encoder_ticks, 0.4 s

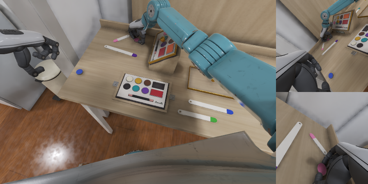R joints 71 7 -41 38 49 -56 -18, 701 -116 -5, 1 0 -100, 84 55 1, 15, tips 17 24 106, 18 65 107, 6 44 74. L joints 85 65 -67 129 74 -69 30, 449 199 163, 0 0 -100, -82 57 0, 21, tips 17 -22 106, 17 -72 108, 6 -43 74. Torso joints 279. Base. Camera 143 -13 465, 47 -9 -88, -19 -98 0
2853,2124,1576,2486,2610,1416,1842,15,17,24,106,18,65,107,6,44,74,3013,2785,1281,3516,2890,1266,2390,21,17,-22,106,17,-72,108,6,-43,74,279,0,0,2048

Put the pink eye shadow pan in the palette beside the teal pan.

2840,2166,1563,2622,2589,1344,1931,0,17,27,105,18,62,107,6,44,68,3013,2785,1281,3517,2889,1266,2390,21,17,-22,106,16,-72,107,6,-44,73,279,0,0,2048
